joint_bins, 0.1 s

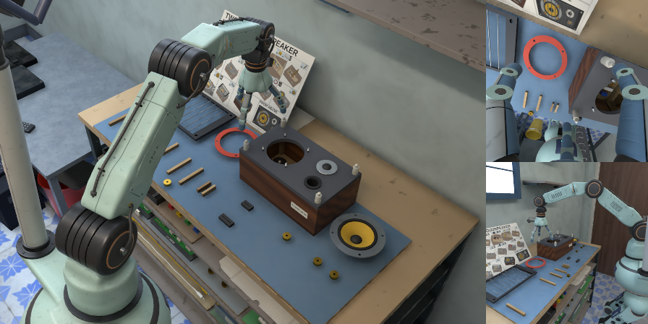R joints -17 42 62 -2 69 119, 594 187 193, 0 0 -100, -18 -98 0, 142, tips 0 -82 146, 71 41 146, -71 41 147. Torso joints 288. Base. Camera -233 -644 1115, 49 52 -70, 73 -68 0

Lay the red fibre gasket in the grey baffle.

122 133 122 127 130 134 255 128 128 128 128 128 128 128 128 128 128 128 128 128
